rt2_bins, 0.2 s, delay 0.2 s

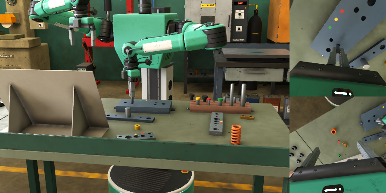R 484 -133 307, 0 0 -100, 0 100 0, 110. L 475 122 77, 0 0 -100, 70 71 0, 10. Base. Camera 1781 804 474, -87 -41 -27, -42 91 -2

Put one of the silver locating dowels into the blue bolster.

0 128 128 128 128 128 128 0 128 127 122 128 128 128 255 128 128 128
